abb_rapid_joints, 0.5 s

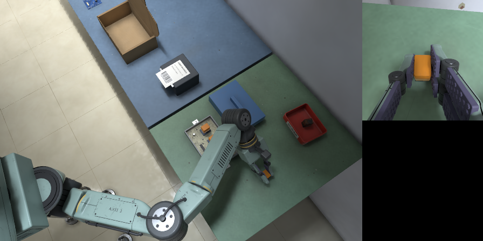R joints 45 102 -99 82 -120 102 111, 852 -217 39, 16 -71 -69, -98 -21 0, 20. Torso joints 538. Base. Camera 583 -269 992, 9 36 -93, 90 -43 -8
MoveAbsJ [44.7,101.6,-98.6,81.8,-120.0,101.6,111.2], vmax, fine, tool0;
g_MoveTo 20.0;
Set_torso [537.6];
Set_base [0.0,0.0,0.0];

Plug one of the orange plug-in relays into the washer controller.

MoveAbsJ [46.0,103.9,-96.8,83.3,-118.9,101.4,108.4], vmax, fine, tool0;
g_MoveTo 12.1;
